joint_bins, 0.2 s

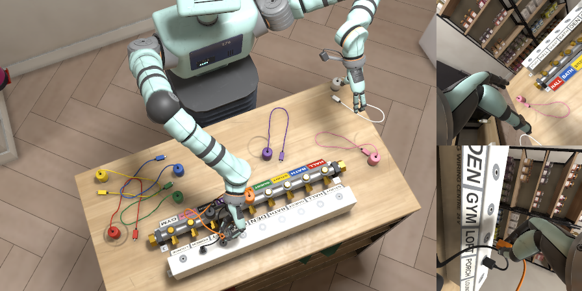R joints 126 32 -136 80 -131 64 -146, 668 -202 155, 23 -75 -62, 95 30 -1, 4, tips 14 27 104, 13 49 105, 5 38 52. L joints 108 101 -75 123 117 -88 75, 442 309 278, 0 0 -100, -100 0 0, 81, tips 13 10 103, 18 -89 104, 3 -90 105. Torso joints 254. Base. Camera 970 -275 1572, -38 11 -92, 37 93 -4

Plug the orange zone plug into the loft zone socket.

123 126 128 121 128 125 127 0 127 126 130 127 130 129 128 128 128 128 128 128 128 128 128 128 255 128 128 128 128 128 128 128 128 128 128 128 128 128
